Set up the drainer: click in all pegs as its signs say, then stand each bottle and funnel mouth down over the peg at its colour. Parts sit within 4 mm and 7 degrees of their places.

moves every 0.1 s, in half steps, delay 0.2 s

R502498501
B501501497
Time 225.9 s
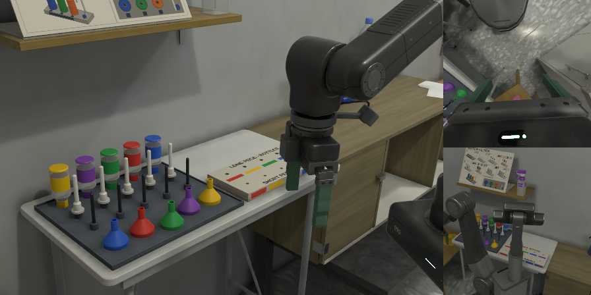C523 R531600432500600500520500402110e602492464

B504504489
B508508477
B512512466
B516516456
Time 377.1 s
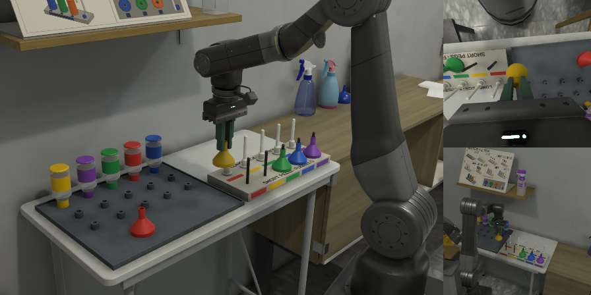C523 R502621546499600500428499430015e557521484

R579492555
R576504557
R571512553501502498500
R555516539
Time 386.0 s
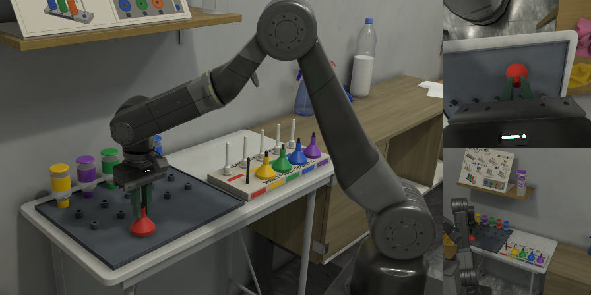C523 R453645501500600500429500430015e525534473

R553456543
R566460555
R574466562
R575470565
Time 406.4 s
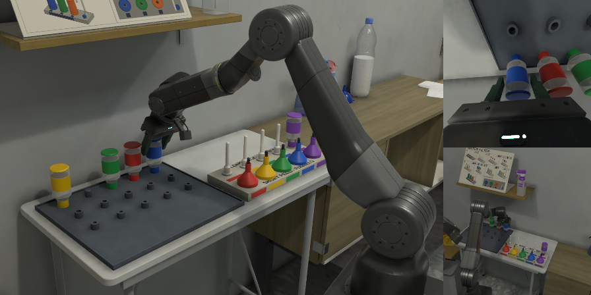C523 R450640581465587536429500430057e526542503

hold
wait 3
R503476499
R504454499
R514440502
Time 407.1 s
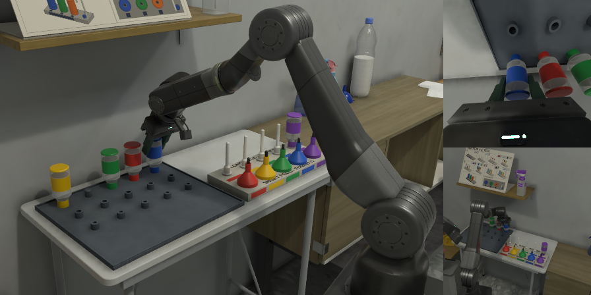C523 R450640581465587535429500430045e526542503

R529442508
R556446516500502500500
R579452522
R593462524
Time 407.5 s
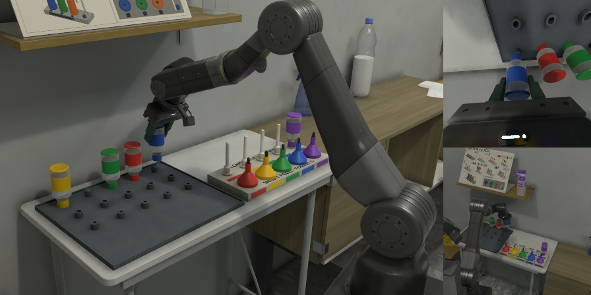C523 R453629582465587535429500430045e531537501

R596468528
R598474528
R598476528
R599478526
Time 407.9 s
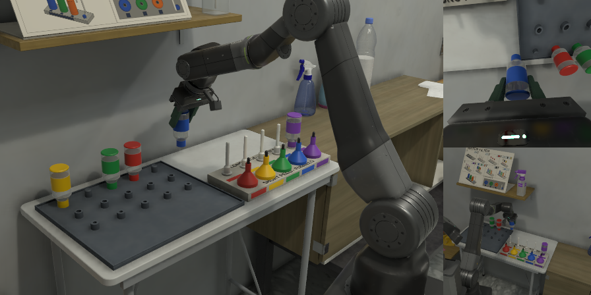C523 R472621587465587536429500430045e543531500

R599476526
R599476526
R598476528500502500500
R596478528
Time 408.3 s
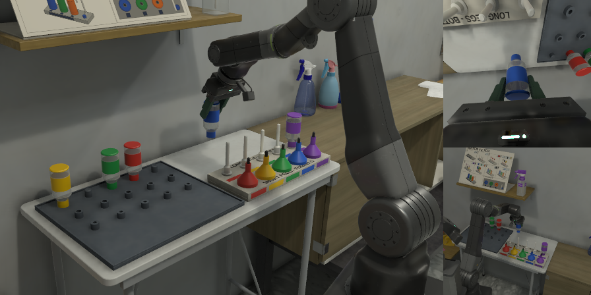C523 R493616593465587536429500430045e555526499

R599478526
R599478526
R599476526
R594480527
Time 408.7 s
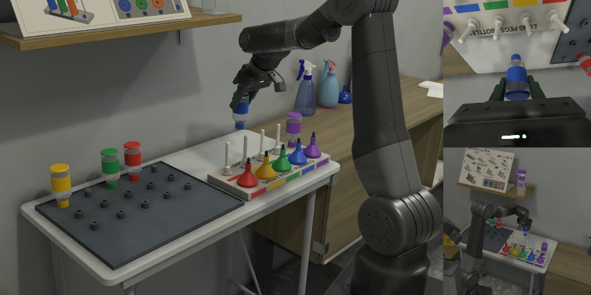C523 R514612599465586536428499431045e564524498

R591484526
R572494519
R549504512
R524506504501502498500
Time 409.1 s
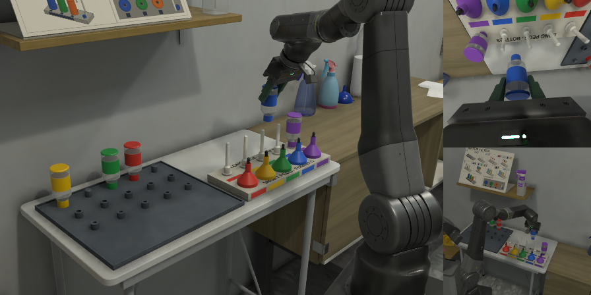C523 R534608605465587536428499431045e571523499

hold
hold
R501498498
R501500498
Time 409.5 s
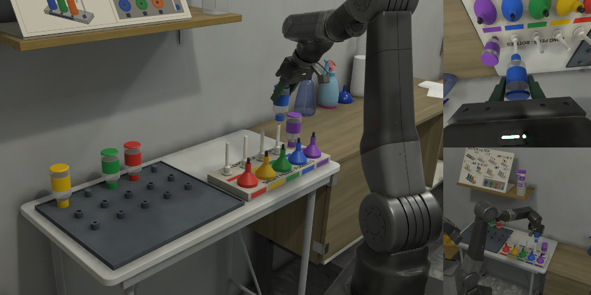C523 R541608607466587536428500431045e573523500

R499516496
R499534496
R499552497
R501564498
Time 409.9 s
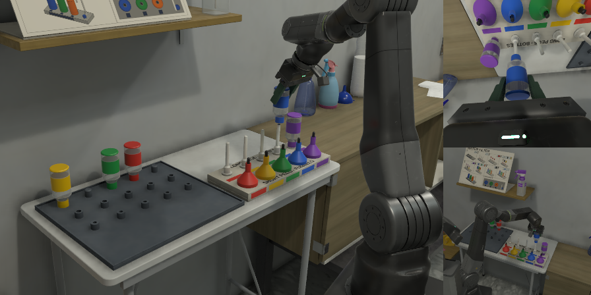C523 R541611607466587536428500431045e572523501

R501568498
R501564496
R499556496
R499546496
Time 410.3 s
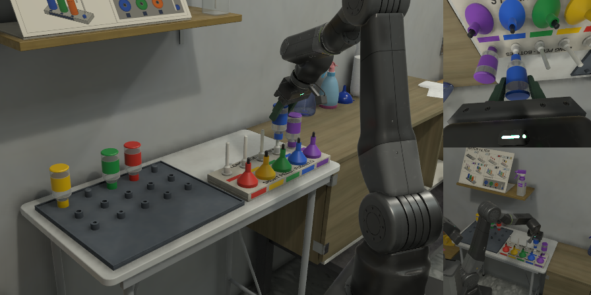C523 R541625607466587536428500431045e571525506

R501530498
R501516498
R501506498
hold
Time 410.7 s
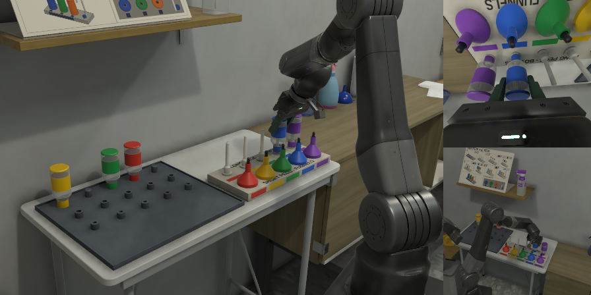C523 R541634607466587536428500431045e569528510

hold
hold
hold
R499498497
hold
R499498496
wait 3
R499498497500500500512
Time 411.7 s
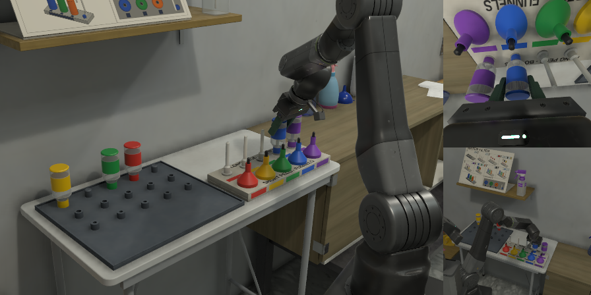C523 R541634607466587536427500431045e569528511

hold
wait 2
R501480496
R503448492
R502416486
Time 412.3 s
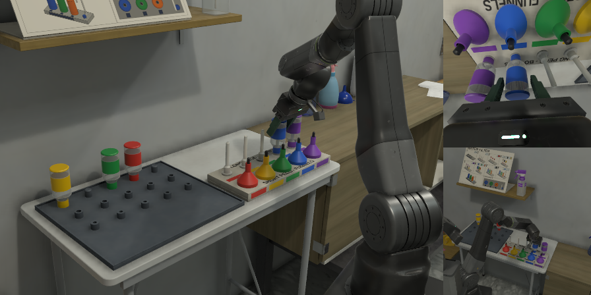C523 R541634607466587536427500431057e569528511

R497400482
R487396477
R471400472500498500500
R449420464
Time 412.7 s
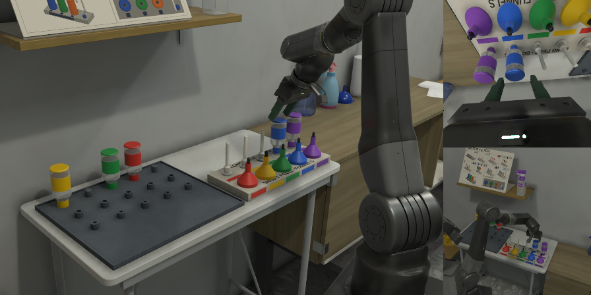C523 R541619605466587536427500431057e572524502

R426450457
R410480453
R404504453
R401518455
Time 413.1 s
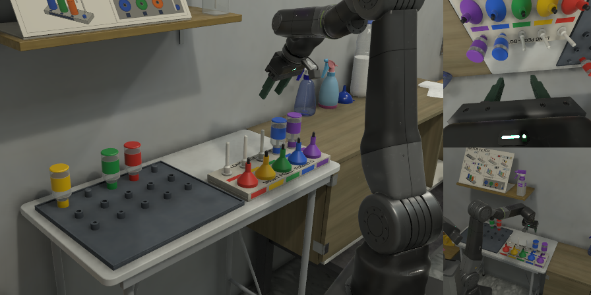C523 R530602598466587536428500431057e572520491

R401522457
R402522457
R403522455
R403522455
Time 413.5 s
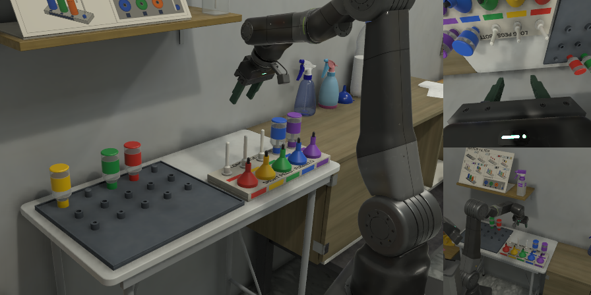C523 R509605588466587536428500431057e566520489

R403522455
R403520455
R403522455499498502500
R402522457
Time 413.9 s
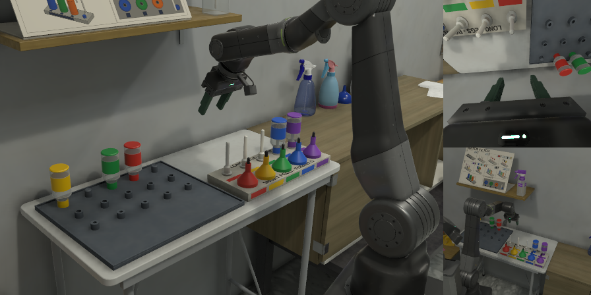C523 R488610579466587536428500431057e558522489

R404522458
R405522456
R405520456
R405520456
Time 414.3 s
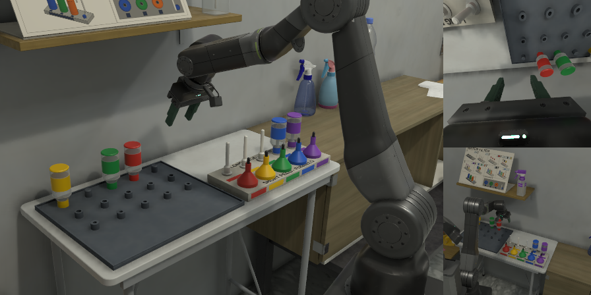C523 R467615570465587536428500430057e546526490

R405520456
R404522458
R406524459
R421524464
